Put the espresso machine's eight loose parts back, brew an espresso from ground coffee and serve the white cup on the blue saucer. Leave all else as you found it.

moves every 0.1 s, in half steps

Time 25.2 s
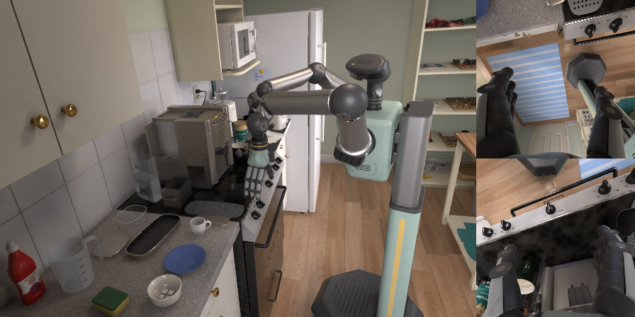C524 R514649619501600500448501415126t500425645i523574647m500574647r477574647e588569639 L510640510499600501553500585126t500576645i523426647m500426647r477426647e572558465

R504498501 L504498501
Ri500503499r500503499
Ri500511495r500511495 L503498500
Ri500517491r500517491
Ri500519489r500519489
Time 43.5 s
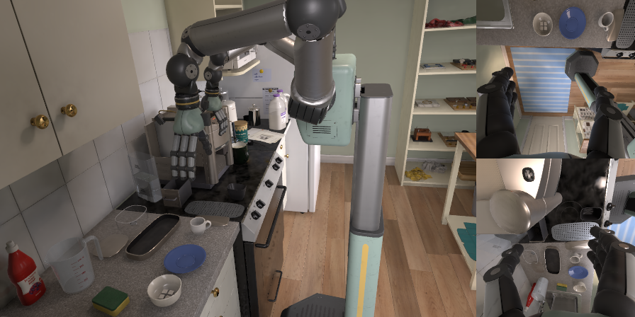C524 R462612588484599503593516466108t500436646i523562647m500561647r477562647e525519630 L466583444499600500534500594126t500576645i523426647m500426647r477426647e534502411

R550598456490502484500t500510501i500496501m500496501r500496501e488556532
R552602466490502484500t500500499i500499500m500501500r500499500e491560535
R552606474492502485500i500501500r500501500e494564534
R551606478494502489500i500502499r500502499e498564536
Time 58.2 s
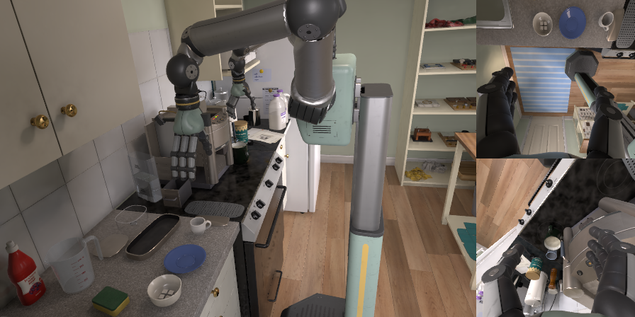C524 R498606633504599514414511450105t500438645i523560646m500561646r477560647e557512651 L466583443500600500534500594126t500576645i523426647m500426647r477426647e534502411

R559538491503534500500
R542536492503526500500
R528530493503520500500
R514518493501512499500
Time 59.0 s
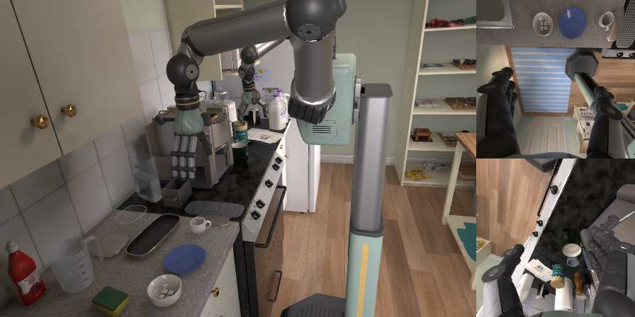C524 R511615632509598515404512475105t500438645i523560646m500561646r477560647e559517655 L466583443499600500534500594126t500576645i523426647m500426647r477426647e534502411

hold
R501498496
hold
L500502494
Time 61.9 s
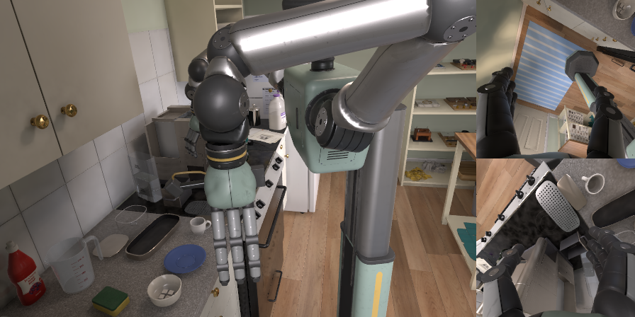C524 R458615548502598517422512439105t500438645i523560646m500561646r477561647e494518590 L491583357500600500494500600126t500576645i523426647m500426647r477426647e565501356

hold
hold
hold
R466534521501518501500 L496502502 B500499500
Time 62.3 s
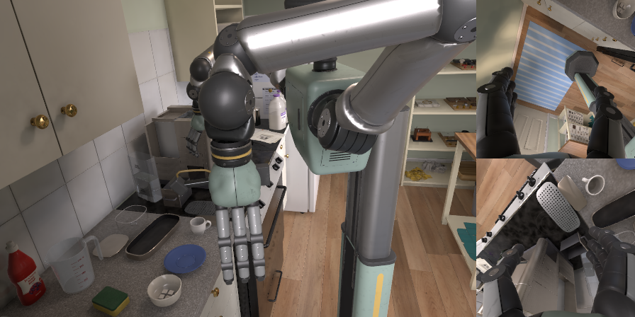C524 R459615550501599517420511441105t500438645i523560646m500561646r477561647e495518591 L494582359499600500494500600126t500576645i523426647m500426647r477426647e566501356

R429560526506536502500
R418570529507542504500 L486512485
R420568531507542507500
R427568540507542507500e473536492
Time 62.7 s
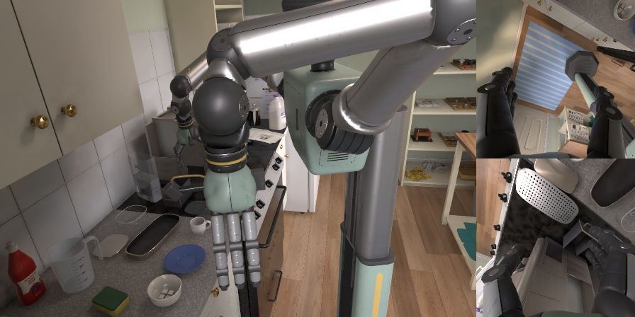C524 R442630557505598521406512469105t500438645i523560646m500561646r477561647e485526587 L492583357499600500494500600126t500576645i523426647m500426647r477426647e565501356

R432568544507542507500e471536488
R432568544508542509500e469540483
R428568543508540509500
R423568539509540508500e468562482 L496504496
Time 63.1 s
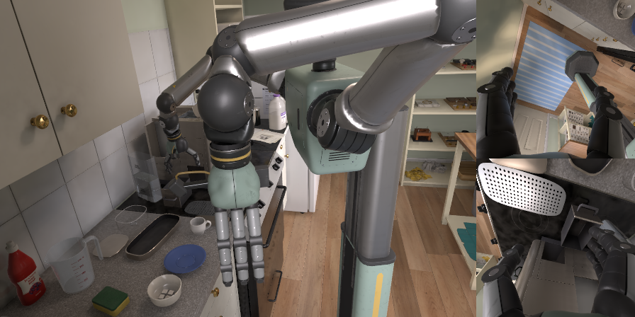C524 R428644567507597524400508500105t500438645i523560646m500561646r477561647e476535580 L493582358499600500494500600126t500576645i523426647m500426647r477426647e566501356

R427566534509538508500e471568485
R438558531508534509500
R449546524506528508500
R460536521505522507500
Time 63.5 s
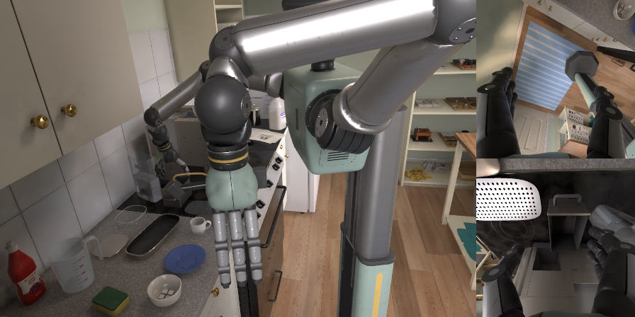C524 R416655574509596527403502524105t500438645i523560646m500561646r477561647e469549573 L492583358499600500494500600126t500576645i523426647m500426647r477426647e566501356

R470528516503516505500e494538498
R482518508e499528504
R490508502501502501500
R494502498
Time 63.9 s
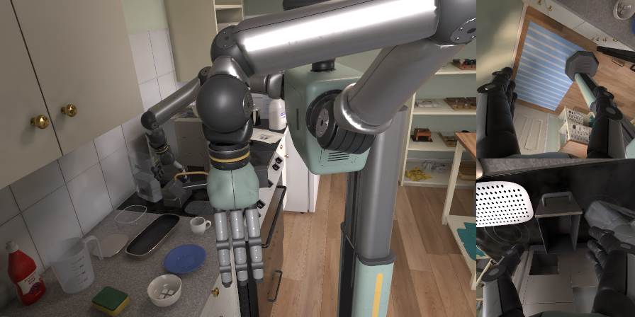C524 R412658576509596528404500529105t500438645i523560646m500561646r477561647e467554571 L493583358499600500494500600126t500576645i523426647m500426647r477426647e566501356

hold
hold
hold
R497504497
R494506498
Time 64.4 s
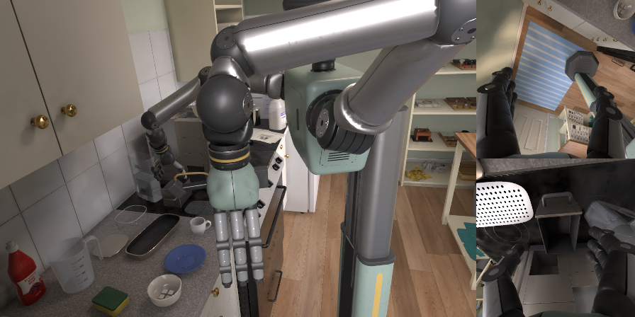C524 R413658575508596528404500529105t500438645i523560646m500561646r477561647e467554571 L493583358499600500494500600126t500576645i523426647m500426647r477426647e566501356

hold
R494502498
hold
hold
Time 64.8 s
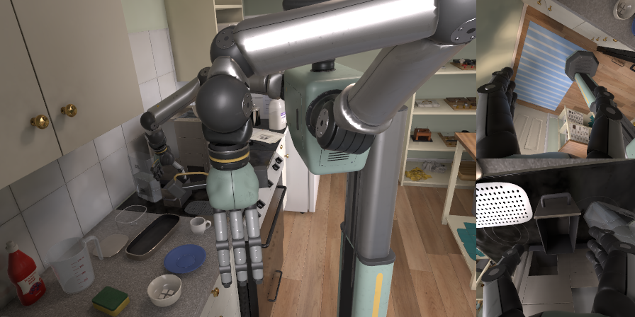C524 R412658575509596528404500529105t500438645i523560646m500561646r477561647e467555570 L493583358499600500494500600126t500576645i523426647m500426647r477426647e566501356

R494526492
R489548488503500500500
R491554489
R493546496
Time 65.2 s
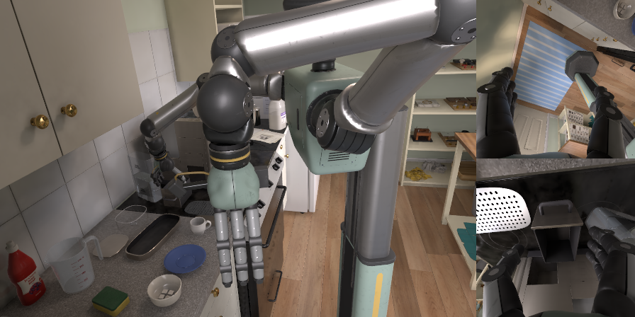C524 R411666574509595529404500529105t500438645i523560646m500561646r477561647e465561566 L493583358499600500494500600126t500576645i523426647m500426647r477426647e566501356

R497540500e504530511
R500534503e507528517
R502530504e504520514
R499526501e503512508
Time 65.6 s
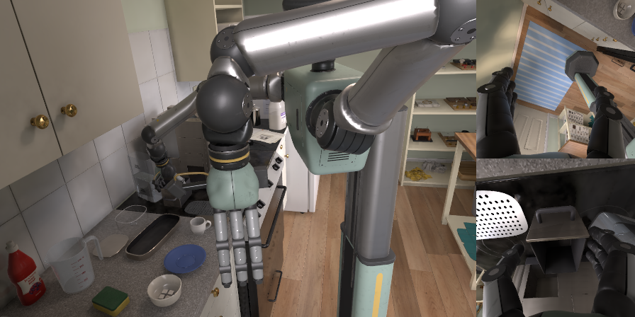C524 R411673575509595529404500529105t500438645i523560646m500561646r477561647e465567566 L493583358499600500494500600126t500576645i523426647m500426647r477426647e566501356

R497524500
R497522500
hold
hold
